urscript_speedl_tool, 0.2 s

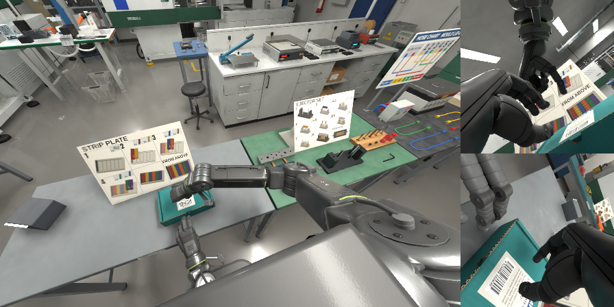R -190 591 259, -11 95 29, -93 0 -36, 19, tips 13 18 105, 13 61 106, 5 37 63, -8 33 55, -18 33 50. L -157 614 173, -37 50 78, 26 87 -43, 20, tips 12 -23 105, 20 -55 105, 5 -55 105, -8 -34 55, -18 -33 50. Base. Head -19 50. Camera 728, 0 77 64, 100 0 0

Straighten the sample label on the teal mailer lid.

speedl(in_tool([-0.023, -0.158, -0.079, 0.06, 0.12, 0.52]), a=5) # right
rq_move(142) # right
set_thumb([0.000, -0.057, 0.000]) # right
set_index([0.000, 0.053, 0.000]) # right
set_middle([0.000, 0.000, 0.000]) # right
set_ring([0.000, 0.000, 0.000]) # right
set_little([0.000, 0.000, 0.000]) # right
speedl(in_tool([-0.143, -0.076, -0.016, -0.17, 0.04, 0.00]), a=5) # left
rq_move(113) # left
set_thumb([0.000, 0.058, 0.000]) # left
set_index([0.000, -0.054, 0.000]) # left
set_middle([0.000, -0.054, 0.000]) # left
set_ring([0.000, 0.000, 0.000]) # left
set_little([0.000, 0.000, 0.000]) # left
set_base([0.000, 0.000, 0.00])
set_head([0.00, 0.00])
